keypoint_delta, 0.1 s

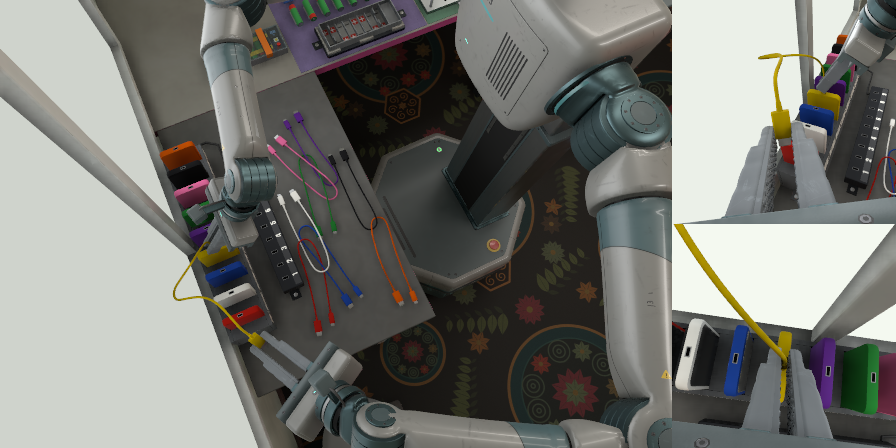R -252 1026 268, -43 88 -20, -41 0 91, 7. L -117 870 58, -67 56 49, 59 0 81, 16. Base. Camera 1226, 0 96 29, 100 0 0

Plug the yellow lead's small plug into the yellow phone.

R498499500499502507505502494 L498501499492500488510500513 B500500500
